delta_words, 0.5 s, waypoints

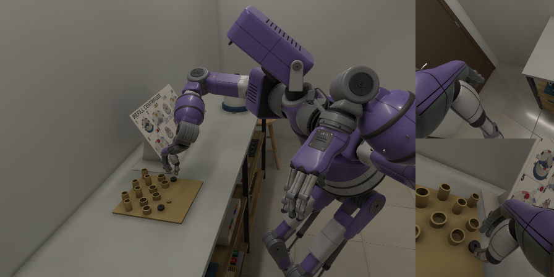R -192 671 1063, 0 100 0, -71 0 70, 31, tips 15 24 124, 23 70 126, 6 70 125, -10 40 66. L 165 391 499, 0 100 0, 75 0 66, 96, tips 15 12 123, 21 -106 124, 4 -106 125, -13 -107 122. Base. Camera 731, -3 45 89, 100 7 0

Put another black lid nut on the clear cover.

R left 1 down 36 away 1 close 1t500500500r500500500 L right 0 B500500500
